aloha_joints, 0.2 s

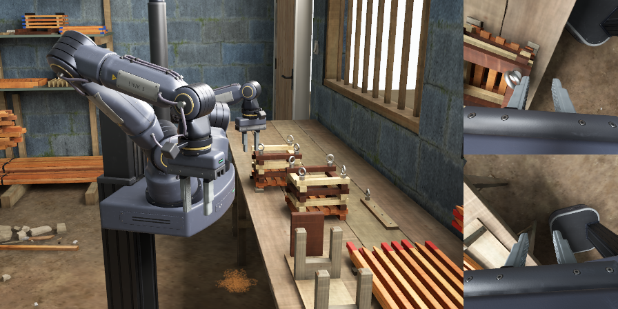R joints -42 -28 -66 113 -45 76 87, 239 -466 283, 0 0 -100, -99 16 0, 38. L joints 130 80 121 133 -82 107 -50, 145 440 174, 0 0 -100, -81 -59 0, 34. Torso joints 569. Base. Camera 569 -1402 670, -25 93 -27, 97 26 -1
[2.265, 1.399, 2.104, 2.323, -1.428, 1.861, -0.870, 0.31, -0.740, -0.489, -1.146, 1.969, -0.794, 1.318, 1.526, 0.34, 0.569, 0.000, 0.000, 0.000]

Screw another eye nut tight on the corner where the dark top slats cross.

[2.254, 1.402, 2.098, 2.285, -1.448, 1.873, -0.803, 0.31, -0.740, -0.489, -1.145, 1.969, -0.794, 1.318, 1.527, 0.34, 0.569, 0.000, 0.000, 0.000]
